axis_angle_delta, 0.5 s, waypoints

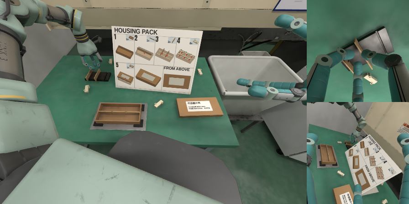R 359 -114 348, 19 98 -7, 98 -20 -4, 142, tips 0 -82 147, 71 41 147, -71 41 147. L 534 540 68, 0 0 -100, 27 -96 0, 17, tips 0 16 147, 14 -8 147, -15 -8 147. Base. Head 19 53. Camera 95 25 503, 56 20 -81, 33 -94 0

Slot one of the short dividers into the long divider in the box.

right position: 0.1 0.0 0.0; rotation: 0.96 0.02 0.30 0.1
left position: 0.0 0.0 -2.7; rotation: 0.97 -0.08 -0.23 0.1; gripper: 1.7; thumb: 0.0 0.0 0.0; index: 0.0 0.0 0.0; middle: 0.0 0.0 0.0
base: 0.0 0.0 0.0
